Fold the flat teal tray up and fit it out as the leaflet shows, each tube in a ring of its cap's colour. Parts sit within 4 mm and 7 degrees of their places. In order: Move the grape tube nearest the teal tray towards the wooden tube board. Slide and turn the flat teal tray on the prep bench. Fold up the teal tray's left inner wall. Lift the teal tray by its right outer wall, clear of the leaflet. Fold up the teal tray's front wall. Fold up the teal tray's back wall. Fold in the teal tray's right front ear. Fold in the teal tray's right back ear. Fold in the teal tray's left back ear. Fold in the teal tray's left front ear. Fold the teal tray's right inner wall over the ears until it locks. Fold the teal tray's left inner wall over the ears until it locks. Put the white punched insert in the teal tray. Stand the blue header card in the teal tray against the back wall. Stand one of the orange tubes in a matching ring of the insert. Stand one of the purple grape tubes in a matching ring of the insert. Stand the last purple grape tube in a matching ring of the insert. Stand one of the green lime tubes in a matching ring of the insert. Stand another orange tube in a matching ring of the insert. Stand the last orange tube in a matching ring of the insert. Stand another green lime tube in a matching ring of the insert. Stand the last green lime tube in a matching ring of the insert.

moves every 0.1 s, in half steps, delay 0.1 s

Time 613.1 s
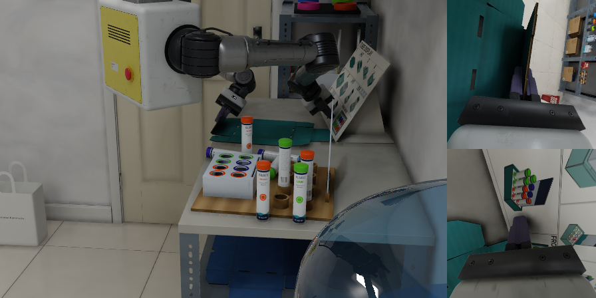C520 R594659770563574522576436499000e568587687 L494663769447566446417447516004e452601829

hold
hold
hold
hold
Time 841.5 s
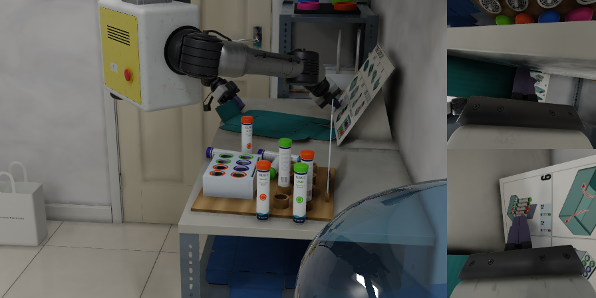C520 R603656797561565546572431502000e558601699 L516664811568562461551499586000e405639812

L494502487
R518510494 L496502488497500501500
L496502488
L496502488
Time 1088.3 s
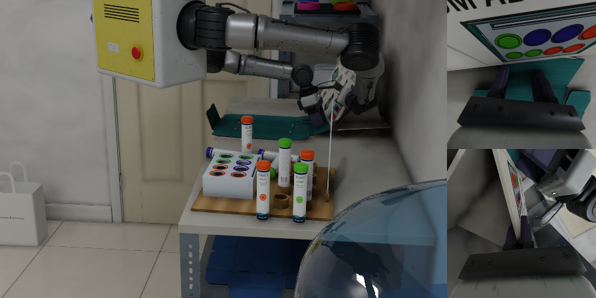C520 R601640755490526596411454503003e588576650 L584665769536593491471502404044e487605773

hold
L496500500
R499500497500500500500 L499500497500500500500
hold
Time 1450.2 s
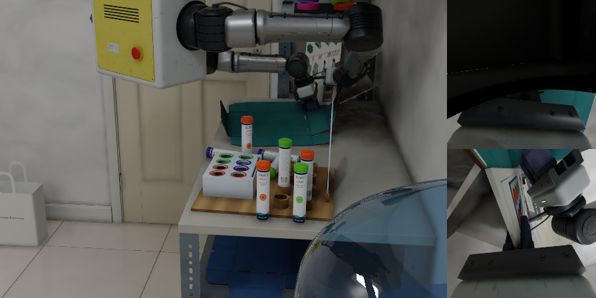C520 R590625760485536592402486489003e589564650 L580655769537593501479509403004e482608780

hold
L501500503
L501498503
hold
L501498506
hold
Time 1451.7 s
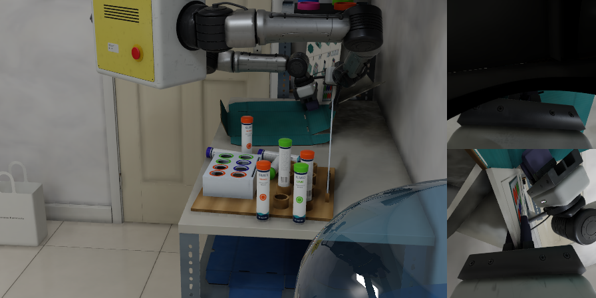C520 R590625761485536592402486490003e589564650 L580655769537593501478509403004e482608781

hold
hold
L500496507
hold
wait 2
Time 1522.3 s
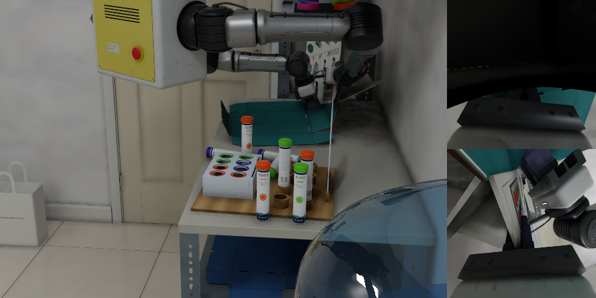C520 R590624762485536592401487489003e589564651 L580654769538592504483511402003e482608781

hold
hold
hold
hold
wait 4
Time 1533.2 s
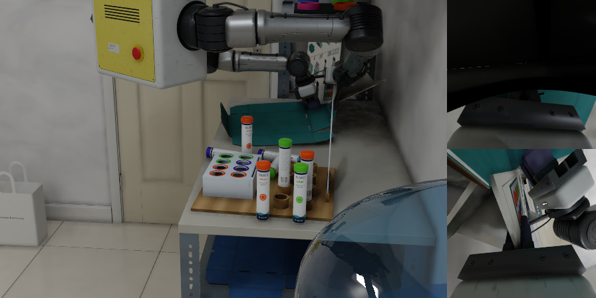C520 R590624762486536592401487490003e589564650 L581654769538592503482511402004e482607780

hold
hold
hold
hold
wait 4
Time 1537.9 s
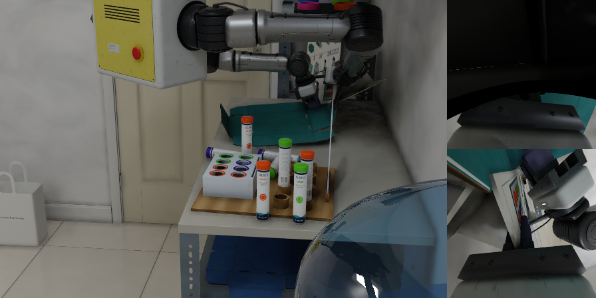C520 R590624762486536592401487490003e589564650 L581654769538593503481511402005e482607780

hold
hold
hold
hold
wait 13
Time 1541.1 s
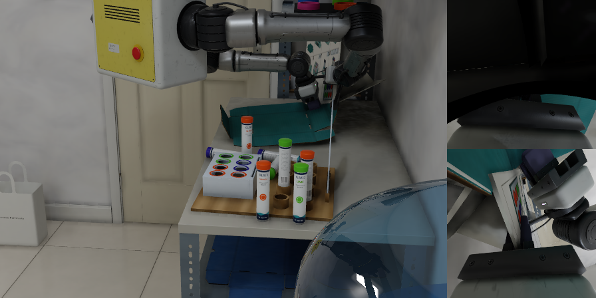C520 R590624762485536592401488489003e589564651 L581654769537593503481511403005e482607780

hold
R492506521
hold
hold
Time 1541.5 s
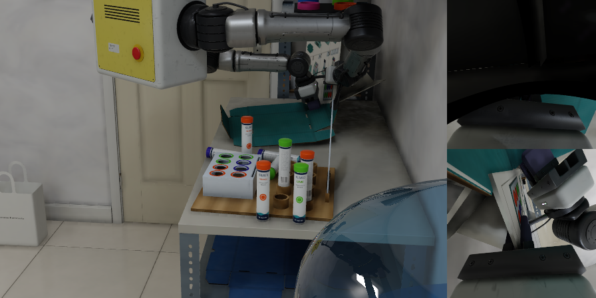C520 R590624762485536592401488489003e589564651 L581654769537593503480511403006e482607780

hold
hold
hold
hold
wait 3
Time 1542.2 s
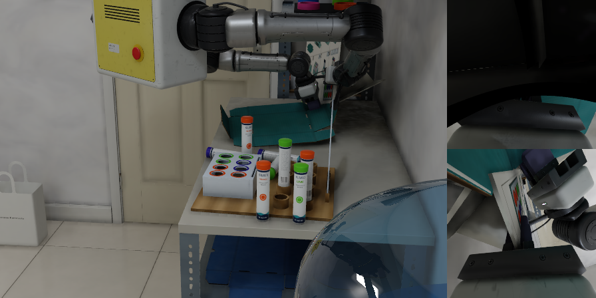C520 R590624762485536592401488488003e589563651 L581654769537593503480511403006e482607780

hold
hold
hold
hold
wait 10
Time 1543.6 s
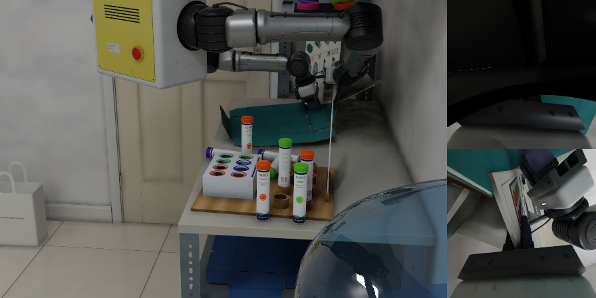C520 R590624762485536592401488488003e589564651 L581654769537593503480511403006e482607780

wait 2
L498510461491502499507
hold
L498510461488502500500
hold
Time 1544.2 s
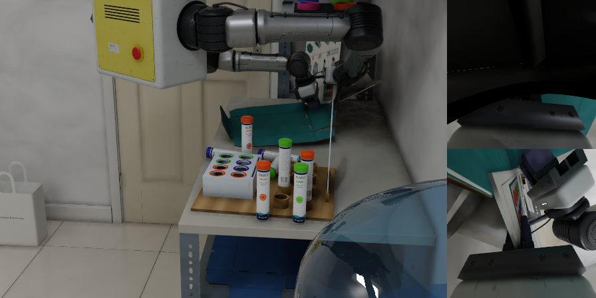C520 R590624762485536592401488488003e589564651 L581654769537593503480512403006e482607780

hold
hold
hold
hold
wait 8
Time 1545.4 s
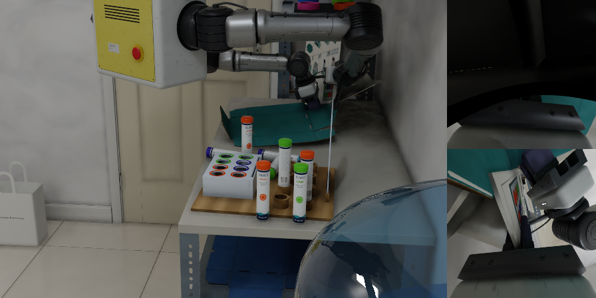C520 R590624762485536592401488488003e589563651 L581654769537593503480511403006e482607780

hold
hold
hold
hold
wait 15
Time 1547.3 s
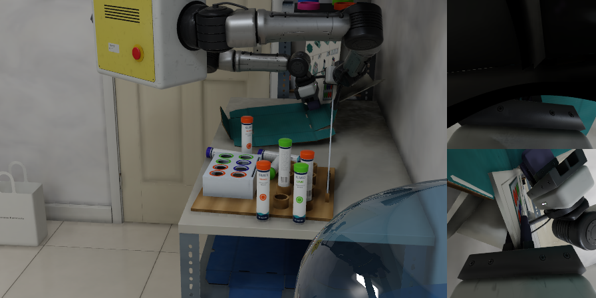C520 R590624762485536592401488488003e589563651 L581654769537593503479512403006e483607780

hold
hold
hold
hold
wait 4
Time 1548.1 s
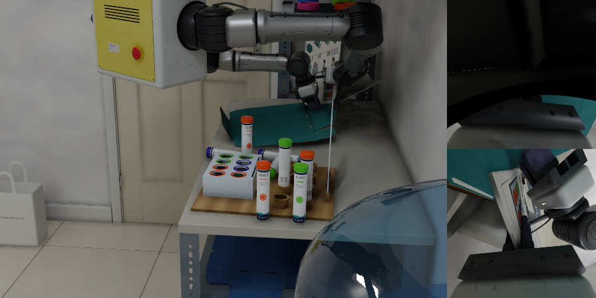C520 R590624762484536592401488488003e589563651 L581654769537593503479512403006e482607780

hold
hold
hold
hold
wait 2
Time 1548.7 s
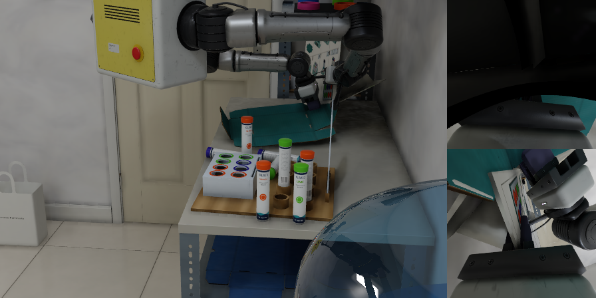C520 R590624762484536592401488488003e589563651 L581655769537593503479511403007e483607780

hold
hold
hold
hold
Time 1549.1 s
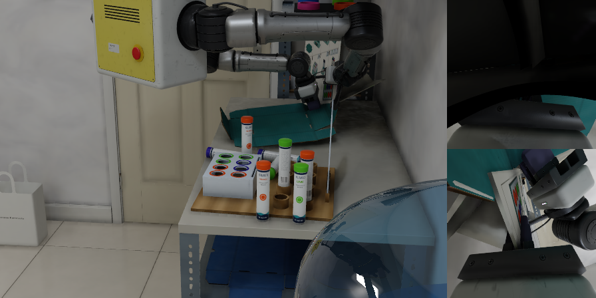C520 R590624762484536592402488488003e589563651 L581654768537593503479512403007e482607780

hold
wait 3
L498510461488500500490
hold
hold
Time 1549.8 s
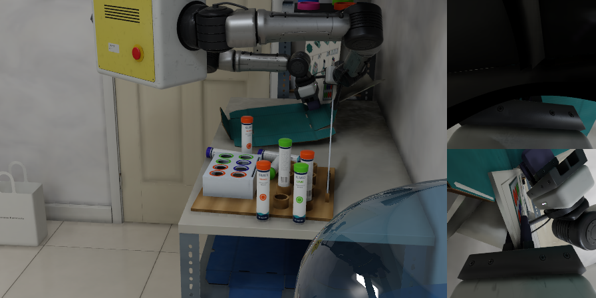C520 R590624762484536592402488488003e589563651 L580655768537593503480512403007e482607780

hold
hold
hold
hold
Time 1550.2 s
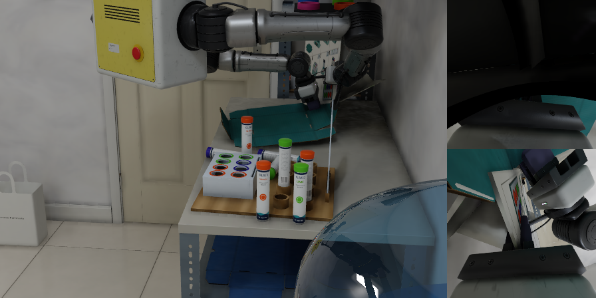C520 R590624762484536592402488488003e589563651 L581654768537593503480512403006e482607780

hold
hold
hold
L500510462
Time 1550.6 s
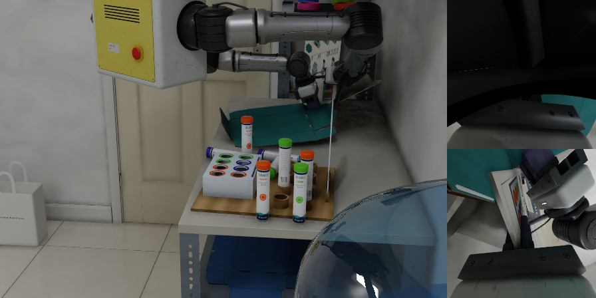C520 R590624762484536592402487488003e589563651 L580655768537593503479511403006e482607780

hold
hold
hold
hold
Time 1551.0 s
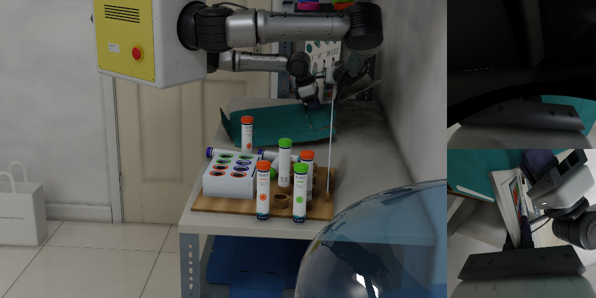C520 R590624762484536592402488488003e589563651 L580655768537593503480511403006e482607780

hold
hold
hold
hold
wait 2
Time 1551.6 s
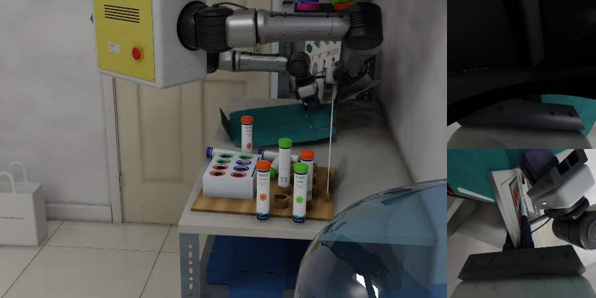C520 R590624762484536592402488488003e589563651 L580655768537593503480511403006e482607780

hold
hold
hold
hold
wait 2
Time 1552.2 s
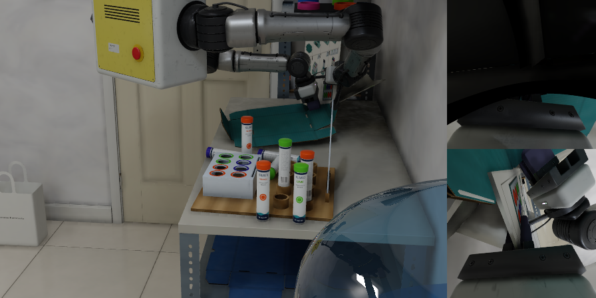C520 R590624762484536592402487488003e589563651 L580655768537593503480511403006e482607780

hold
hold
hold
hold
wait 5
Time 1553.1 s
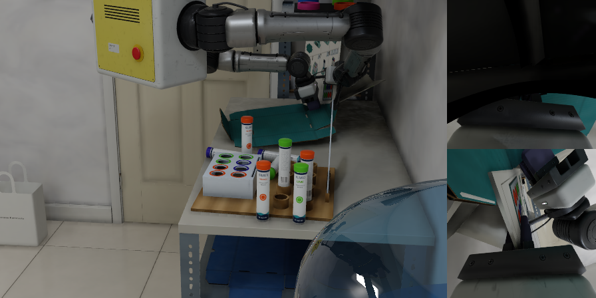C520 R590624762484536592402487488003e589563651 L580655768537593503480511403006e482607780

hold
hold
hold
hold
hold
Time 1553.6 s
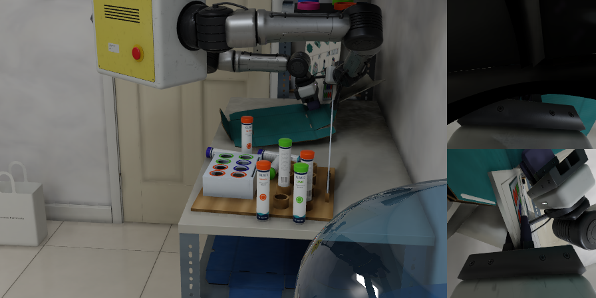C520 R590624762484535592402487488003e589563651 L580655768538593503481511403006e482607780

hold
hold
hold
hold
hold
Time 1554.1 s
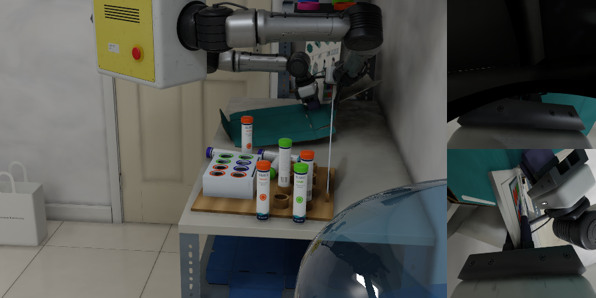C520 R590624762484535592402487488003e589564651 L580655768537593503480511403006e482607780

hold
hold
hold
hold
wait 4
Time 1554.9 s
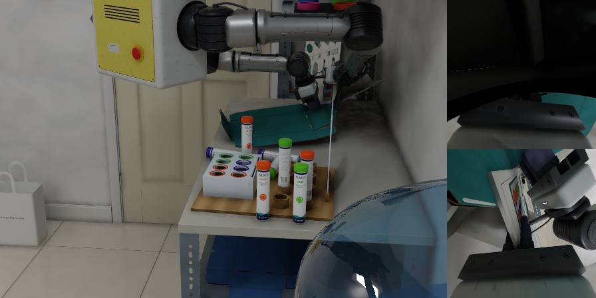C520 R590624762484535592402487488003e589564651 L580655768538593503481511402006e482608780

L500510462
hold
hold
L498510461
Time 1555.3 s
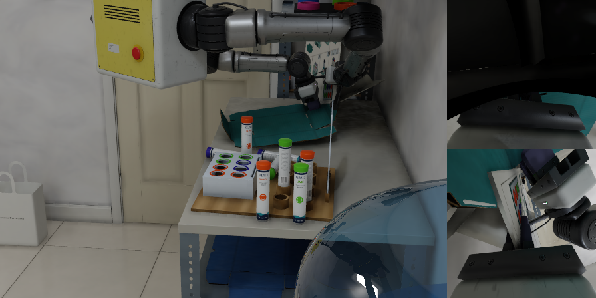C520 R590624762484535592402487488003e589564651 L581655768538593503481511402006e482607780

R492506521
L500510462
L501510461
hold
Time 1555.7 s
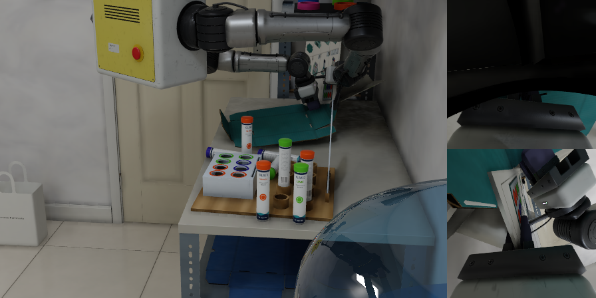C520 R590624762484535592402487488003e589564651 L580655768538593503482511402006e482608780

L499510460
hold
hold
L499510460
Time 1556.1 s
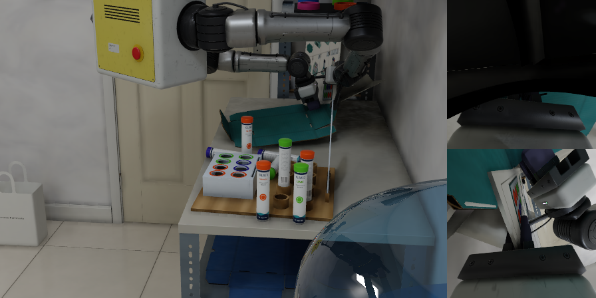C520 R590624762485535592402487489003e589564651 L580655768538593503481511402006e482608780

L500510458
hold
hold
hold
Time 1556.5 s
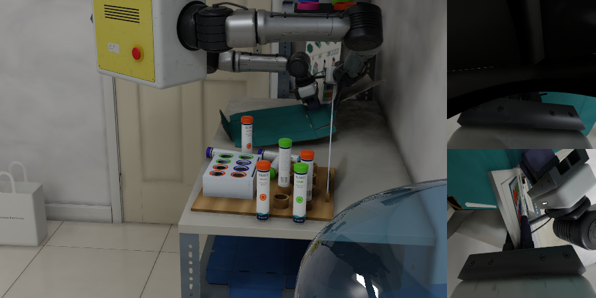C520 R590624762485535592402487489003e589564651 L581655768538593503481511402006e482608780

hold
hold
hold
L500510458
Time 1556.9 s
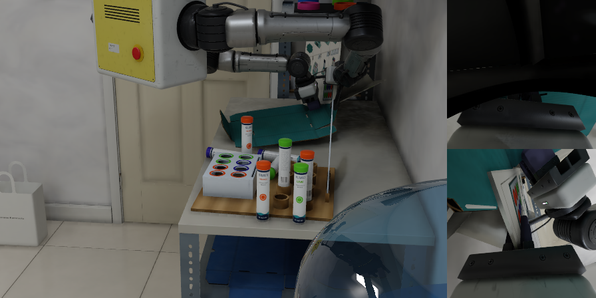C520 R590624762485535592402487488003e589564651 L581655768538593503482511402006e482608780

R492506524
hold
L499510457
hold
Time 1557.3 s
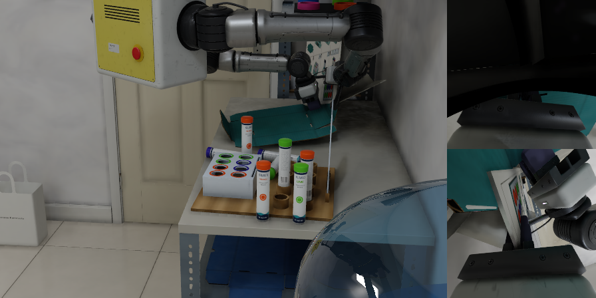C520 R590624762485535592402487489003e589564651 L581654768538593504482511402006e482607780

hold
hold
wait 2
L500512455
hold
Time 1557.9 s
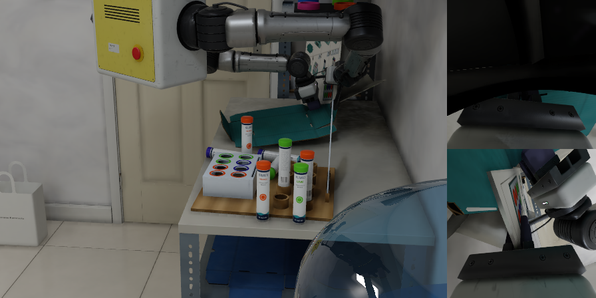C520 R590624762484535592402487488003e589564651 L581654768538592504482511402006e482608780

hold
hold
hold
hold
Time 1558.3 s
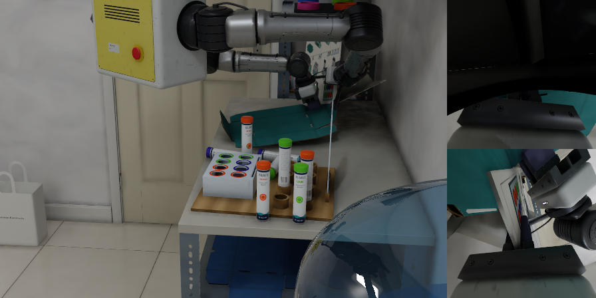C520 R590624762484535592402487488003e589564651 L581654768538592504482511402006e482608780

hold
hold
hold
hold
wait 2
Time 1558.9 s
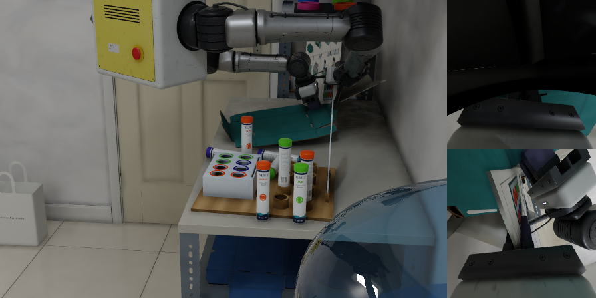C520 R590624762484535592402487488003e589564651 L581654768538592504483511402006e482608780

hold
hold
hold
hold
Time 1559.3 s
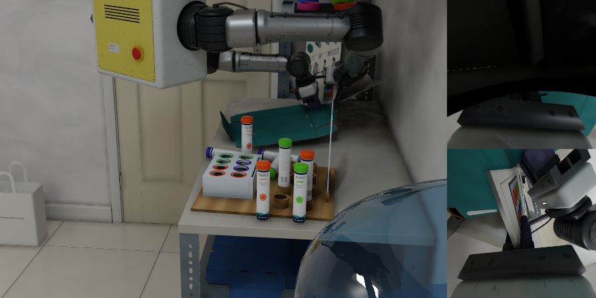C520 R591624762485535592402487489003e589564651 L581654768538592503482511402006e482608780

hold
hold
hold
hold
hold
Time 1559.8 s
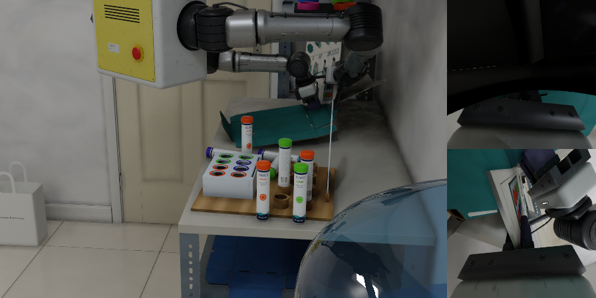C520 R590624762484535592402487488003e589564651 L581654768538592504483511402006e482608780

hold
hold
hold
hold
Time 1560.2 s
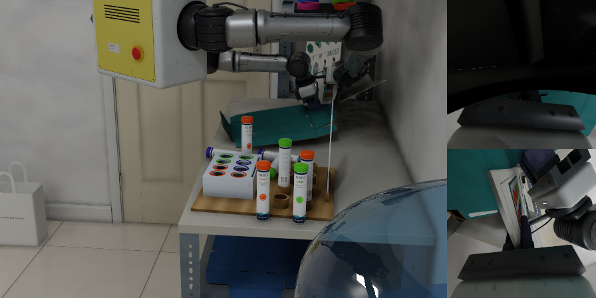C520 R590624762484535592402487488003e589564651 L581654768538592504483511402006e482608780

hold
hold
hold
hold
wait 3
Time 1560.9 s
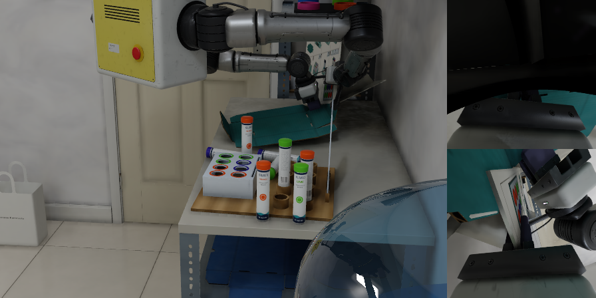C520 R590624762485535592402487488003e589564651 L581654768538592504483511402006e482608780

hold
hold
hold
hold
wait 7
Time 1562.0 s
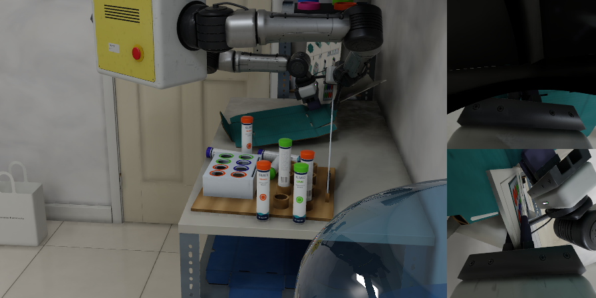C520 R590624762485535593402487489003e589564651 L581654768538592504483511402006e482608780

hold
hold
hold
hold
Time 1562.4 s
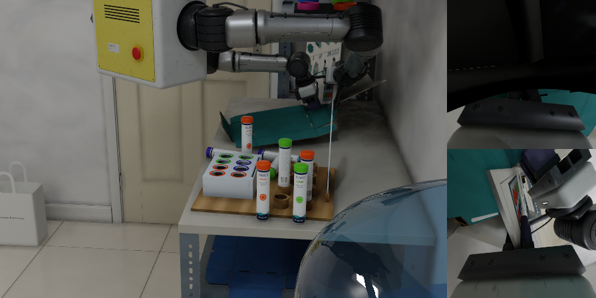C520 R590624762485535593402487489003e589564651 L581654768538592503482511402006e482608780

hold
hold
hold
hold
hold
